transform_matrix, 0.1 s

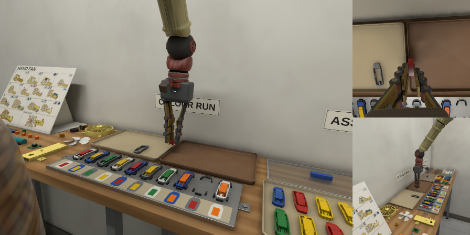R 649 -10 63, 2 5 -100, 0 -100 -5, 13. Base. Camera 85 -257 267, 90 38 -22, 40 -92 4
matrix: 1.000 0.001 0.016 0.649 0.000 -0.999 0.051 -0.010 0.016 -0.051 -0.999 0.063; gripper: 0.013
base: 0.000 0.000 0.000

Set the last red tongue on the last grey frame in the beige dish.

matrix: 1.000 0.009 0.011 0.629 0.008 -0.997 0.074 0.048 0.012 -0.074 -0.997 0.058; gripper: 0.008
